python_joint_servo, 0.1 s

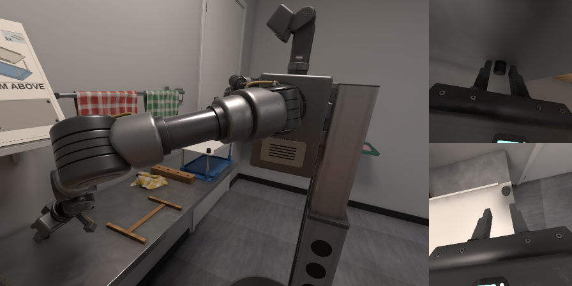R joints 121 70 -118 119 -70 -8 -42, 505 -454 233, 41 0 -91, -1 -100 0, 34. L joints 77 54 -112 83 -20 -28 -61, 660 466 17, 66 11 -75, -17 99 -1, 34. Torso joints 750. Base. Camera 10 768 487, 36 -89 -28, -92 -39 7
right.servo_j([2.120, 1.216, -2.058, 2.071, -1.226, -0.138, -0.741])
right.gripper.move(0.034)
left.servo_j([1.338, 0.938, -1.962, 1.453, -0.355, -0.491, -1.061])
left.gripper.move(0.034)
torso.move(0.750)
base.move(0.000, 0.000, 0.000)

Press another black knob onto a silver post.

left.servo_j([1.337, 0.933, -1.960, 1.444, -0.353, -0.487, -1.063])
base.move(0.000, 0.000, -0.001)
